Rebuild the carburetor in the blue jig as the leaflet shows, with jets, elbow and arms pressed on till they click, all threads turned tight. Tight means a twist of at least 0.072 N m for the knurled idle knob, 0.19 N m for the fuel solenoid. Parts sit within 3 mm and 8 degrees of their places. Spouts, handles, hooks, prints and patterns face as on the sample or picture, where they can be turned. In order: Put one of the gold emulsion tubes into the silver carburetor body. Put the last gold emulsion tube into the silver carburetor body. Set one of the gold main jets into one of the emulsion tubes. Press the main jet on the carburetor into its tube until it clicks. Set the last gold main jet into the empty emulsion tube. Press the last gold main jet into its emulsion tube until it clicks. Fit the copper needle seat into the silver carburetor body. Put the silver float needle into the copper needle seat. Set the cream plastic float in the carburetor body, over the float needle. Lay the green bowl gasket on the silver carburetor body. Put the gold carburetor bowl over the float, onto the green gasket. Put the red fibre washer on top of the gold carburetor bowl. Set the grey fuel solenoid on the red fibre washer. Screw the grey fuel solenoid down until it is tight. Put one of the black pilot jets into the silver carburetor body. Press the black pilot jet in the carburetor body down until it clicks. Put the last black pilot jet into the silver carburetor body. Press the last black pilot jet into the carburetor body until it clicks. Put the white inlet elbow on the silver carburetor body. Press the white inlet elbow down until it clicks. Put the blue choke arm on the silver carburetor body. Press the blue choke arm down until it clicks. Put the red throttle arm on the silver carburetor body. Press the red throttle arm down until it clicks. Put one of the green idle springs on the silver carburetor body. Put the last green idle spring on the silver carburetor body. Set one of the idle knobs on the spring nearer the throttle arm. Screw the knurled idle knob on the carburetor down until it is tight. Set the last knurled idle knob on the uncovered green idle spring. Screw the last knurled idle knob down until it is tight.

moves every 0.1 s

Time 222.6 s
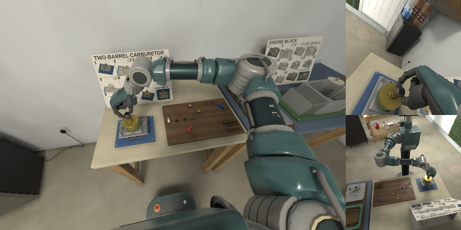C552 R451598328499600500400499499001t503535624i530558625m506545570r490542562l478541556e556547324 E490552

Rt514510498i492486495
Rt514510498
Rt514511497i494486494
Rt514513496
Rt513515495i494485493
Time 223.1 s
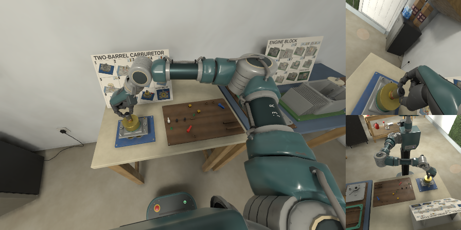C552 R451598328499600500400499499005t506532624i525560626m506545570r490542562l478541556e557547324 E490552

Rt513516494
Rt512517494i495483493
Rt511518494
Rt510519494
Rt503499500i498501500
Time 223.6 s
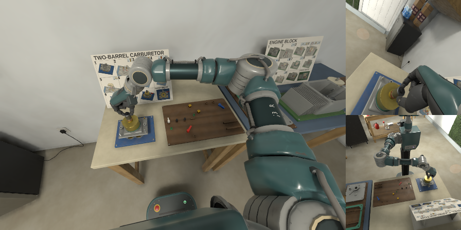C552 R451598328499600500400499499009t514530624i516563625m506545570r490542562l478541556e557547324 E490552

Rt502496500i499504500
Rt501495500i500505500
Rt496497500i504503500
R499500499t490500500i510499500
Rt486505500i514495500
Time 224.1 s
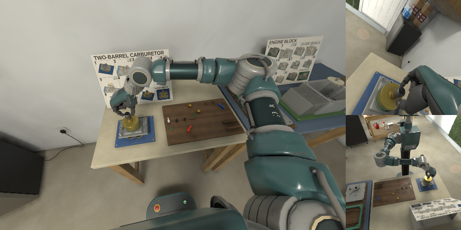C552 R451598328499600500400499499016t511525625i520567626m506545570r490542562l478541556e556547324 E490552

Rt488507500i512493500
Rt496509499i505492499
Rt506513498i496487497
Rt512517497i491483494
Rt514511498i492486495
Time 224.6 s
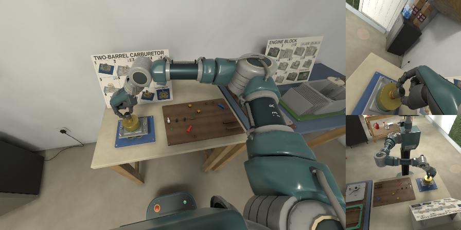C552 R451599328499600500400499499001t503535624i529558625m506545570r490542562l478541556e556547324 E490552

Rt514510498
Rt514511498
Rt513513497i493486494
Rt513514495i493485493
Rt513515495i493484493
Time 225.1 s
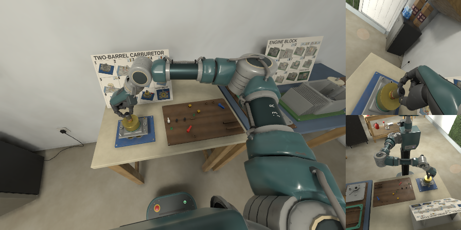C552 R451598328499600500400499499005t507532625i525560626m506545570r490542562l478541556e556547324 E490552

Rt513517494i495483493
hold
Rt510519493i499482493
Rt503500499i497501499
Rt501497499i498503499
